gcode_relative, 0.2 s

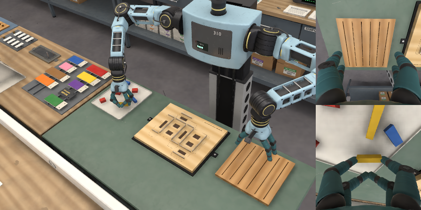R 403 -347 36, 23 11 -97, -43 90 0, 47, tips 19 -30 130, 19 34 131, -19 6 124, -19 -5 124. L 414 355 152, 0 0 -100, -8 -100 0, 112, tips 18 66 131, 19 -66 131, -19 -66 131, -19 66 131. Base. Camera 1202 594 1124, -55 -48 -68, -58 81 -10

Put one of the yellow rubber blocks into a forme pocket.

T1 G91 G1 X0.0 Y12.8 Z14.9 A0.0 B0.0 C3.5 S32.5
